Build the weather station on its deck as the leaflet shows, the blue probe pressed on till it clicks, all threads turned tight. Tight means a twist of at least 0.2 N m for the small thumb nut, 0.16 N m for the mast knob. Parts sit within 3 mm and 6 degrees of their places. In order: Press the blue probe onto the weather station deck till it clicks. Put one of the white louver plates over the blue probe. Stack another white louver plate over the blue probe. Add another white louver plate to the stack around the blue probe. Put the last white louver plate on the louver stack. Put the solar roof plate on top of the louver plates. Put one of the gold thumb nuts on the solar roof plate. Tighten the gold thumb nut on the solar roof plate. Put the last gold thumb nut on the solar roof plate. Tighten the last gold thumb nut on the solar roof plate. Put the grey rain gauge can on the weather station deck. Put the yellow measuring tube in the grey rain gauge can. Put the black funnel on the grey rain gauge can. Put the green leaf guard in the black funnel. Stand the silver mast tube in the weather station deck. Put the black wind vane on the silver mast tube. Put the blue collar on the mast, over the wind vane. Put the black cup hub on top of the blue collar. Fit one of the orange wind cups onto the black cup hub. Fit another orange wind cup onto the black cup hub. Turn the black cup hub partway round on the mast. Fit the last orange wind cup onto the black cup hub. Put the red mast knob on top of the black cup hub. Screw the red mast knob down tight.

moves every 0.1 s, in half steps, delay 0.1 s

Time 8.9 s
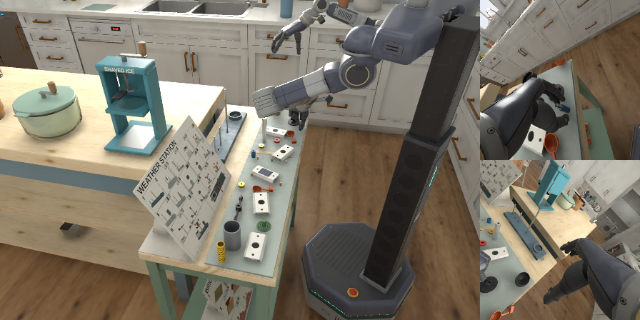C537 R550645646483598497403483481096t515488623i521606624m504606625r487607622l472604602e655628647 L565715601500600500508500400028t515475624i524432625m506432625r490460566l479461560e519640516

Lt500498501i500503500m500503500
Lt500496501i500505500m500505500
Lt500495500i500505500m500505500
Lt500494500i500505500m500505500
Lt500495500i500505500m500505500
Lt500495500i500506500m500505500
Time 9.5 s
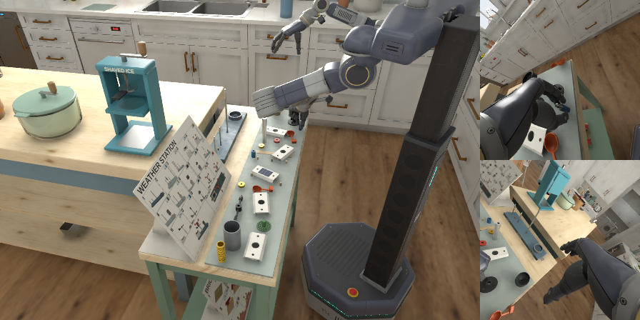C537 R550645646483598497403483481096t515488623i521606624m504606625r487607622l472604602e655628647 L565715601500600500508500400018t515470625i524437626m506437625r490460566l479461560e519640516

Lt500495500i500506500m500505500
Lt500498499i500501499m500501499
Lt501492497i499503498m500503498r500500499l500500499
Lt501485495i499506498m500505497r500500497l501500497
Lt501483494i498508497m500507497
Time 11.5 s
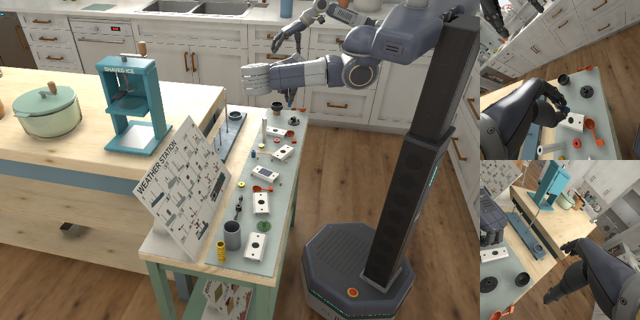C537 R550645646483598497403483481096t515488623i521606624m504606625r487607622l472604602e655628647 L547677594500600501518500402006t515464624i524442625m506443625r490458556l478458551e509611502

L406482456500484500500
L400494453500484500500e510478430
R501498498e497496500 L400500453500484500500e512480437
Re496500502 L400500453500484500500e514486444
L400500453500482500500e515490455
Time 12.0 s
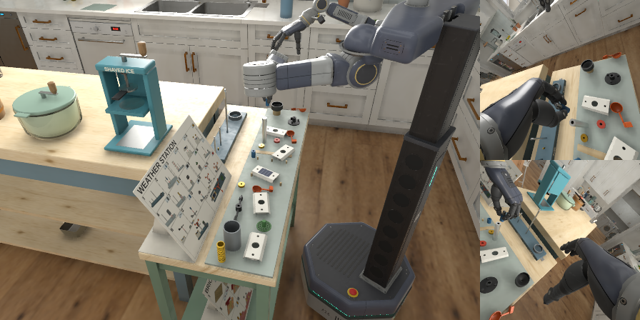C537 R550645646483599497403483481096t515488623i521606624m504606625r487607622l472604602e655628647 L522672582501600501531500405006t515463624i524442626m506443625r490457556l478458551e511603482

L400498453499482502500
L401500452499484502500
L403500453500484500500e512504471
L402498455500484500500e509502481
L402498455500484503500e506506487
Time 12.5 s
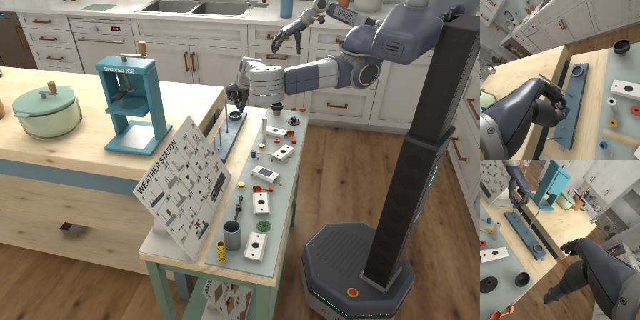C537 R550645646483599497403483481096t515488623i521606624m504606625r487607622l472604602e655628647 L494672570501600500546500411006t515463624i524442626m506443625r490457556l478458551e516602470

L408514457500484503500e502520491
L418534461500486500500e500534500
L448564474500490500500e496544510
L481592489e496554517
L500604497e498560517
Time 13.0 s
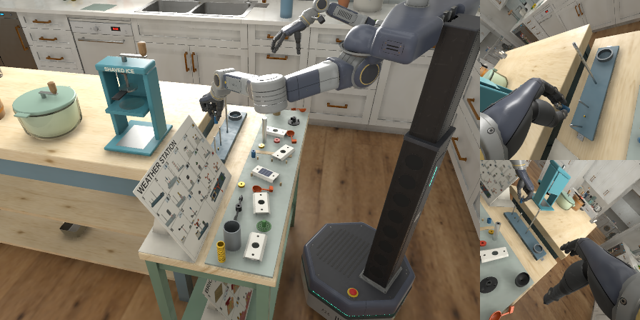C537 R550645646483599497403483481096t515488623i521606624m504606625r487607622l472604602e655628647 L471680559501600500557500418006t515463624i524442626m506443625r490457556l478458551e516608468

L504602501e499560523
L504584501e500550521
L503560500e501536517
L504532498
Lt501485494
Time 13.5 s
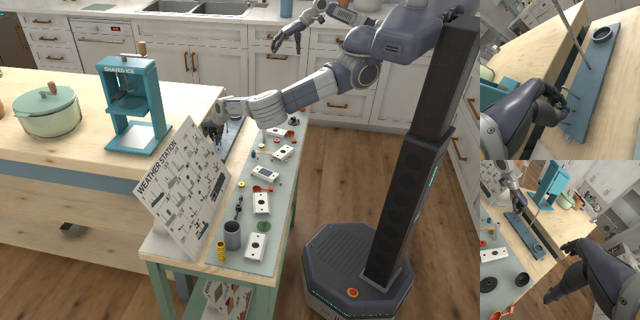C537 R550645646483599497403483481096t515488623i521606624m504606625r487607622l472604602e655628648 L471704559500600500557500418006t515463624i524442626m506443625r490457556l478458551e517622472

hold
hold
hold
hold
L504502498506500500500
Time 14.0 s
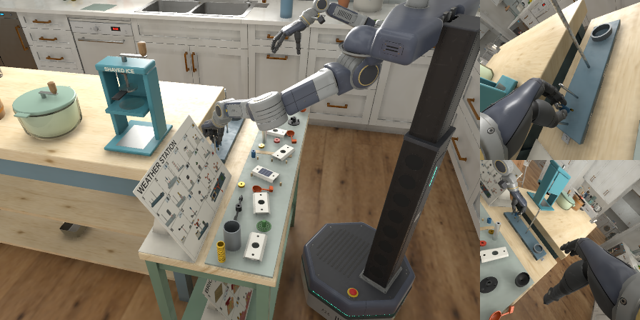C537 R550645646483599497403483481096t515488623i521606624m504606625r487607622l472604602e655628647 L471706559500600500557500418006t515463624i524442626m506443625r490457556l478458551e517623472

L507504498510500501500
L504506498507500501500
L503504500
L503504500
L503504500
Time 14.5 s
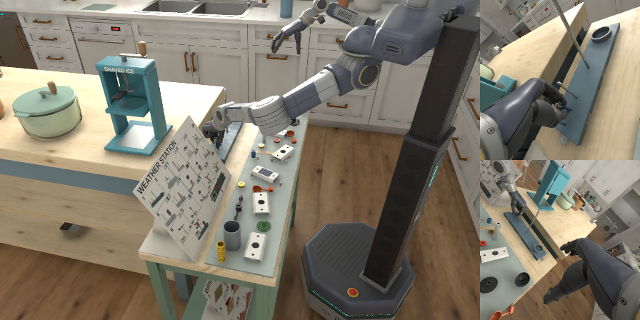C537 R550645646483599497403483481096t515488623i521606624m504606625r487607622l472604602e655628647 L471707559500600505557504418006t515463624i524442626m506443625r490457556l478458551e518626471

L501504498
L503504500
L503506500
L503508500
hold
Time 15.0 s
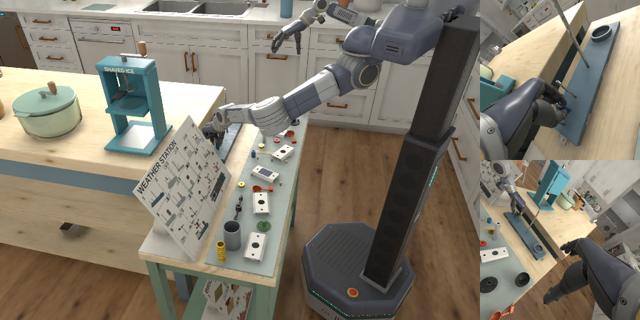C537 R550645646483598497403483481096t515488623i521606624m504606625r487607622l472604602e655628647 L471708559500600505557504418006t515464624i523442625m506443625r490457556l478458551e519627471

hold
hold
L503494500500500500500
L506484500
L503484500
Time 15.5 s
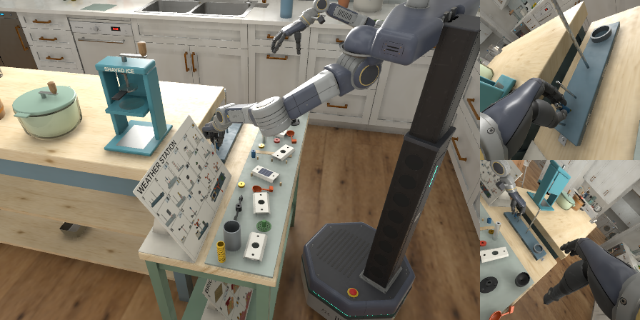C537 R550645646483599497403483481096t515488623i521606624m504606625r487607622l472604602e655628647 L471708559500600505557504418006t515464624i523443625m506443625r490457556l478458551e519627471

hold
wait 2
L503498500
hold
L503500500
L503502500t502485495i498510496m500506497
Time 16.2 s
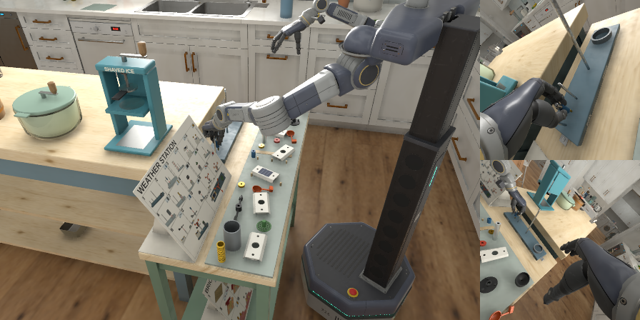C537 R550645646483599497403483481096t515488623i521606624m504606625r487607622l472604602e655628648 L471706559500600505557504418006t515464624i523443625m506443625r490457556l478458551e519626470

L503504500
L503504500
L501504498
L501504498
L503502500
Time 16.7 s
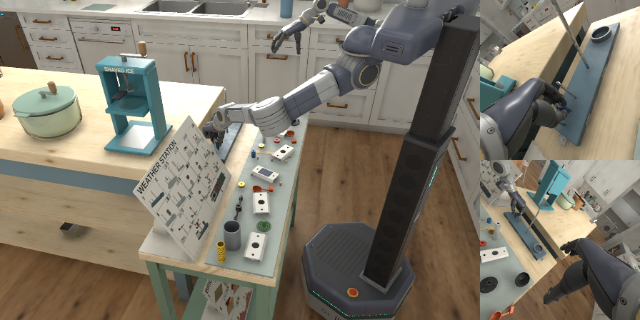C537 R550645646483599497403483481096t515488623i521606624m504606625r487607622l472604602e655628647 L471708559500600505557504418006t515464624i523443625m506443625r490457556l478458551e519627471

L503504500
L501506498
L501508498e499500504
L503510500e499500504
L503508500500500500500e499504504
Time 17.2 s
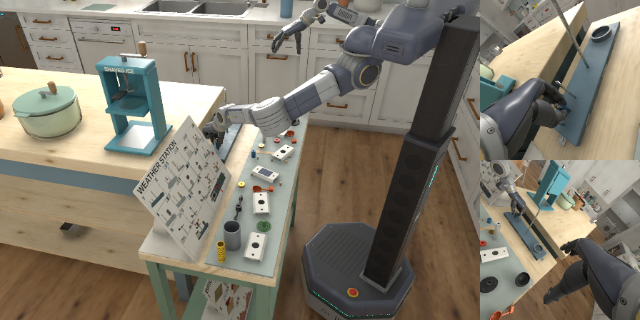C537 R550645646483598497403483481096t515488623i521606624m504606625r487607622l472604602e655628647 L471709559499600506557505418006t515464624i523443625m506443624r490457556l478458551e519627471

Le500506503
hold
hold
L503496500
L503486500496502502500
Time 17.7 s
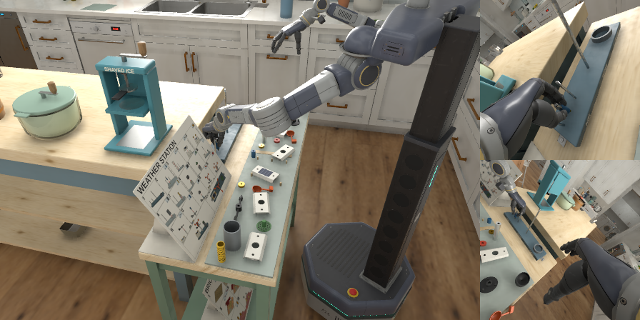C537 R550645646483598497403483481096t515488623i521606624m504606625r487607622l472604602e654628648 L471708559499600506558505418006t515464624i523443625m506443624r490457556l478458551e519627471

L501486498
hold
L504494498
L503496500
hold
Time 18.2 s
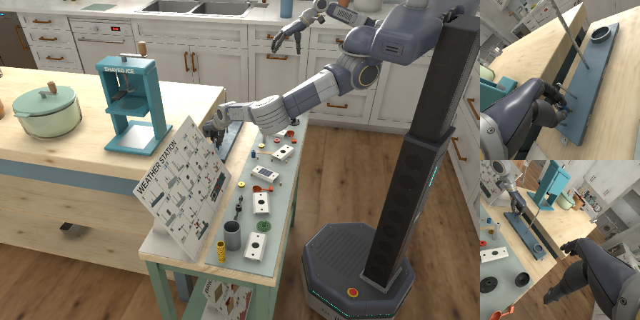C537 R550645646483599497403483481096t515488623i521606624m504606625r487607622l472604602e655628648 L471707559499600504557504418006t515464624i523443625m506443625r490457556l478458551e518625471

hold
hold
L504500501
hold
hold
hold
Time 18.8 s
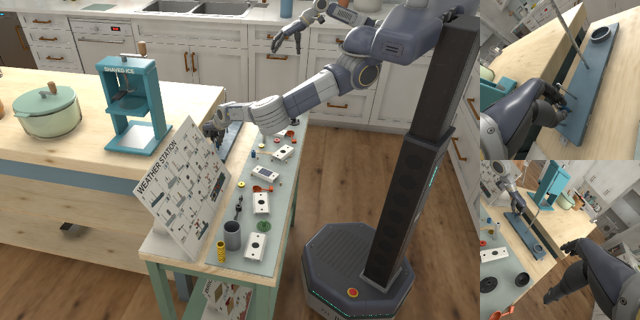C537 R550645646483599497403483481096t515488623i521606624m504606625r487607622l472604602e655628648 L471707559499600504557504418006t515464624i523443625m506443625r490457556l478458551e518626471

L501500498500500497500
L503504500
L503504500500500497500
L501502498
L501502498
